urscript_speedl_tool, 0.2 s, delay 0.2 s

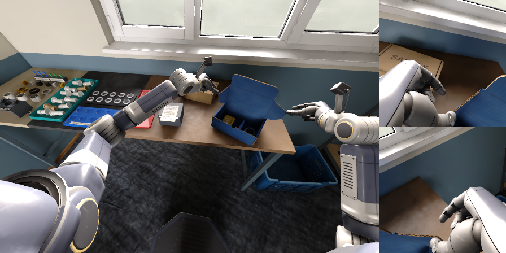R 415 382 404, -42 64 64, 84 1 54, 15, tips 15 26 124, 15 69 125, 6 43 74, -10 40 66, -22 40 60. L 121 385 551, 75 65 11, 16 -1 -99, 17, tips 16 -25 125, 14 -71 126, 7 -44 74, -10 -40 66, -22 -39 59. Base. Head 10 50. Camera 579, 0 77 64, 100 0 0

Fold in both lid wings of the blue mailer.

speedl(in_tool([0.006, -0.007, 0.059, -0.01, -0.01, -0.01]), a=5) # right
rq_move(215) # right
set_thumb([0.000, 0.000, 0.000]) # right
set_index([0.000, 0.000, 0.000]) # right
set_middle([0.000, 0.000, 0.000]) # right
set_ring([0.000, 0.000, 0.000]) # right
set_little([0.000, 0.000, 0.000]) # right
speedl(in_tool([0.005, 0.001, 0.058, 0.02, 0.02, 0.00]), a=5) # left
rq_move(210) # left
set_thumb([0.000, 0.000, 0.000]) # left
set_index([0.000, 0.000, 0.000]) # left
set_middle([0.000, 0.000, 0.000]) # left
set_ring([0.000, 0.000, 0.000]) # left
set_little([0.000, 0.000, 0.000]) # left
set_base([0.000, 0.000, 0.00])
set_head([0.00, 0.00])
